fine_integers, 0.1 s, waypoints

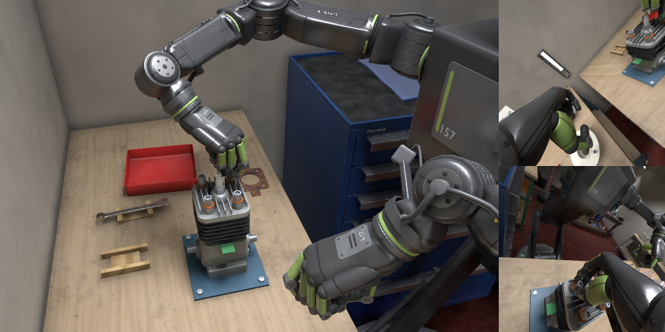R 442 -223 204, -7 7 -99, -71 70 10, 5, tips 14 37 124, 24 57 126, 6 55 125, -9 40 62, -20 39 55. L 435 135 233, 0 0 -100, -92 39 0, 18, tips 17 -23 106, 17 -70 108, 6 -44 74, -10 -40 66, -21 -39 60. Base. Camera 666 440 706, -31 -76 -57, -93 38 0
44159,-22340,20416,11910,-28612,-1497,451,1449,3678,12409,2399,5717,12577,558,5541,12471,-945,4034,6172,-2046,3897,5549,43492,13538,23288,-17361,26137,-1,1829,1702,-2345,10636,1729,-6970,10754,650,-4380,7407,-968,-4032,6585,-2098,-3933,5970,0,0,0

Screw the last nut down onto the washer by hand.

43896,-22347,20429,1524,-31180,-2921,0,1655,5089,11942,2211,4967,12335,547,5107,12272,-995,4033,5879,-2047,3909,5307,43544,13543,23269,-17342,26110,18,1848,1716,-2294,10646,1727,-6975,10750,651,-4390,7264,-973,-4039,6583,-2075,-3931,5968,-8,-3,-8
